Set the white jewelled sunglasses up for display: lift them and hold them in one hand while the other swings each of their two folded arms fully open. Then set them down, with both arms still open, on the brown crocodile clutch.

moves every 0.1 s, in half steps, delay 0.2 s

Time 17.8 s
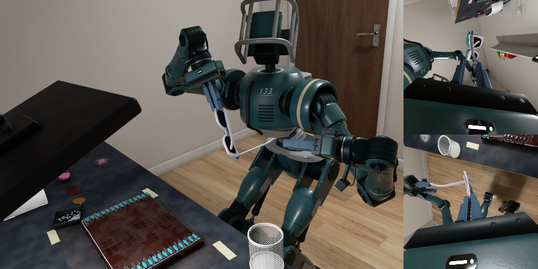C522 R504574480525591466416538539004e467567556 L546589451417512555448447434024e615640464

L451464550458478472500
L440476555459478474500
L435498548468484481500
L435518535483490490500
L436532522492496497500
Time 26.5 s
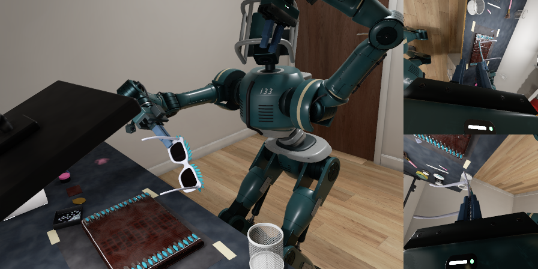C522 R467595468556563446541536584004e455591563 L542536485462586467428450452026e621531484

R456538483513538464500
R462548485510532472500
R467556488507526480500
R479558491502516488500
R490556496500508496500
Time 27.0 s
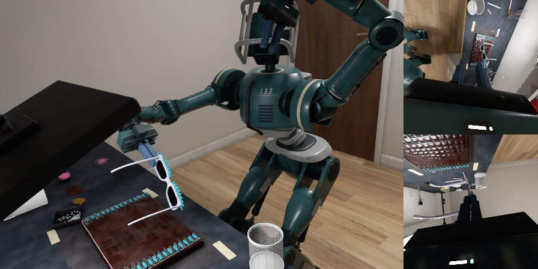C522 R456606463554552434574507566004e454599565 L542536485462586467428450452026e621531484

R496548500
R495540504
R493534509500500500500
R490530513
R489526515
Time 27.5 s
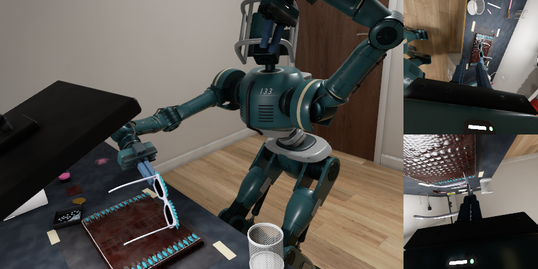C522 R453620463552551431579503562004e454607568 L542536485462586467428450452026e621531484

R487534516
R486536514
R488538513
R488536513
R490538513
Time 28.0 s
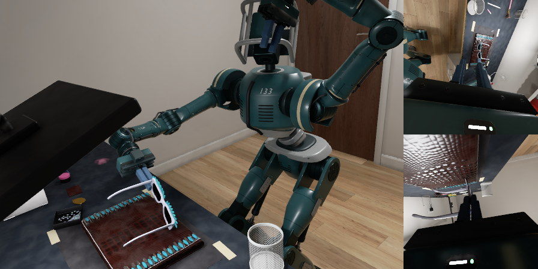C522 R449626467552549430579504562005e452612572 L542536485462586467428450452026e621531484

R492538512504500500500
R493536509
R492534507506498498500
R493532505
R497524503506500498500
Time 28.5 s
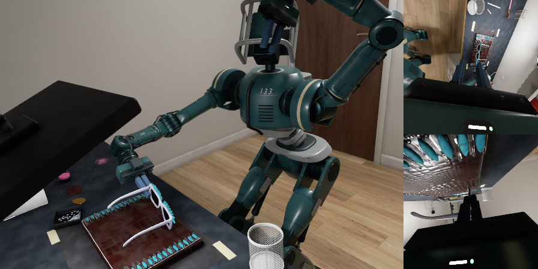C522 R447635470553549431579502561005e452616575 L542536485462586467428450452026e621531484

R499518503506500498500
hold
hold
hold
hold
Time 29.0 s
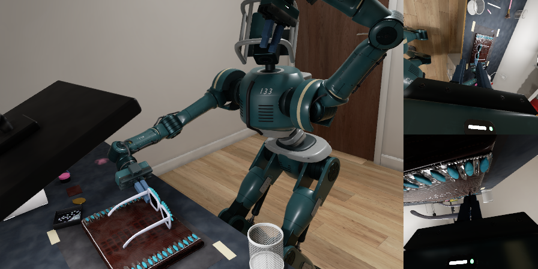C522 R445639471554549431579499561004e453617574 L542536485462586467428450452026e621531484

R502504499
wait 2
R500506500504500498500
R500510500506500498500
R501512502507498495500
R501514502509498494500
R500512500507500495500
R500510500506500498500
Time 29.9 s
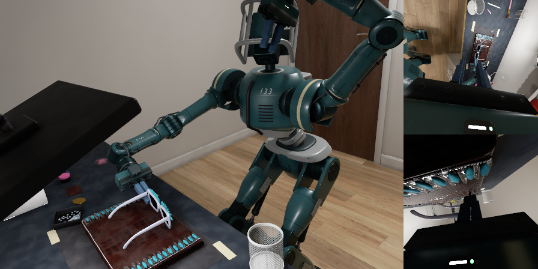C522 R445641471556548432579495562004e454617573 L542536485462586467428450452026e621531484

hold
R500504500504498500500
hold
hold
R502504499503500501518
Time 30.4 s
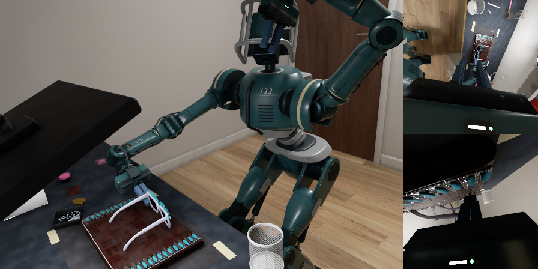C522 R445642471557548434578491561004e455616571 L542536485462586467428450452026e621531484

hold
hold
hold
R499498503
R496494506
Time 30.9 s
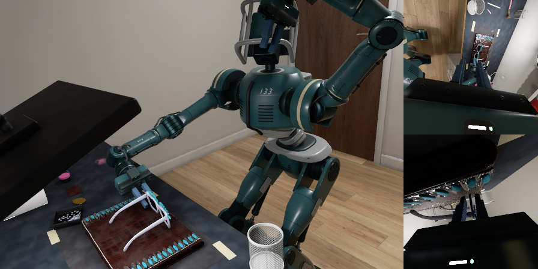C522 R445643471557549434578490561022e455616570 L542536485462586467428450452026e621531484

R490490513
R480482521
R475472528
R475454530
R473440530
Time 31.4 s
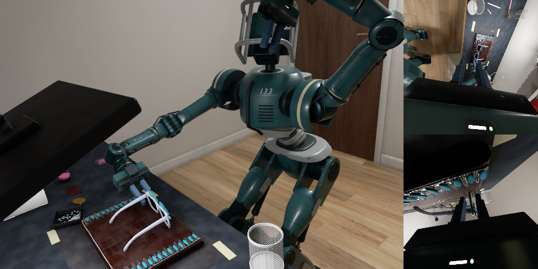C522 R443640474557549434578490561022e453615573 L542536485462586467428450452026e621531484

R473428530
R475424530
R481438523
R486456514
R492478507
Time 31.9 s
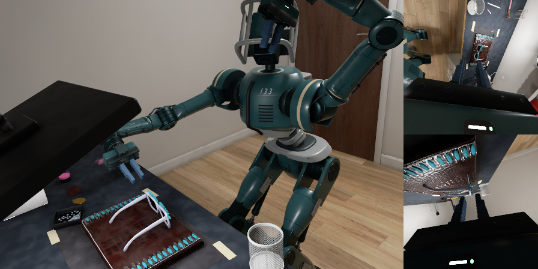C522 R436624482557549434578491561022e448608578 L542536485462586467428450452026e621531484

hold
hold
hold
hold
hold
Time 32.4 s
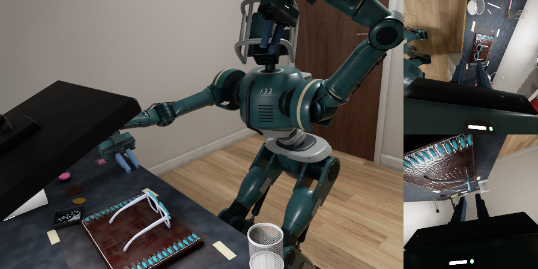C522 R434617484557549434578491561022e447605579 L542536485462586467428450452026e621531484

hold
hold
hold
hold
hold
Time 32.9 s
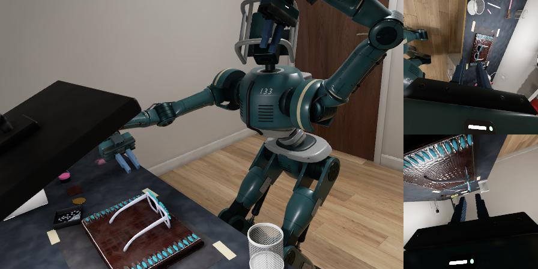C522 R434618484557549434578491561022e447605579 L542536485462586467428450452026e621531484

done
